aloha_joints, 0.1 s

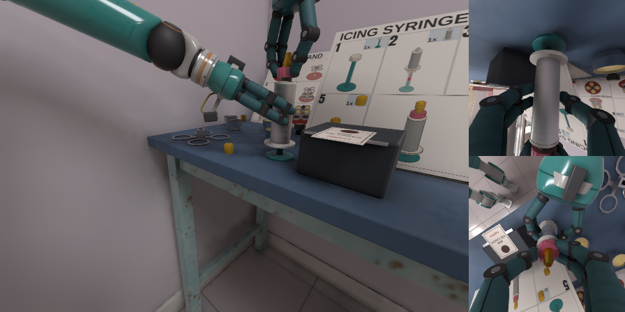R joints 128 32 -76 63 102 -98 27, 570 18 171, 1 0 -100, 83 55 1, 24, tips 0 -20 146, 12 21 146, -12 20 147. L joints 113 69 -99 102 -16 19 14, 571 25 91, 22 -85 -48, 97 26 0, 34, tips 0 26 145, 12 -26 146, -12 -25 146. Torso joints 388. Base. Camera 186 22 134, 92 23 -33, 24 -97 0
[1.974, 1.202, -1.720, 1.773, -0.288, 0.332, 0.239, 0.27, 0.000, 0.026, 0.145, 0.012, -0.026, 0.146, -0.012, -0.025, 0.146, 2.243, 0.554, -1.326, 1.098, 1.785, -1.706, 0.465, 0.19, 0.000, -0.020, 0.146, 0.012, 0.021, 0.146, -0.012, 0.020, 0.147, 0.388, 0.000, 0.000, 0.000]

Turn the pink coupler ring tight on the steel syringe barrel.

[1.974, 1.203, -1.719, 1.774, -0.287, 0.333, 0.239, 0.16, 0.000, 0.007, 0.139, 0.012, -0.012, 0.143, -0.012, -0.011, 0.143, 2.245, 0.549, -1.332, 1.092, 1.791, -1.707, 0.857, 0.07, 0.000, -0.003, 0.139, 0.012, 0.006, 0.142, -0.012, 0.006, 0.142, 0.388, 0.000, 0.000, 0.000]
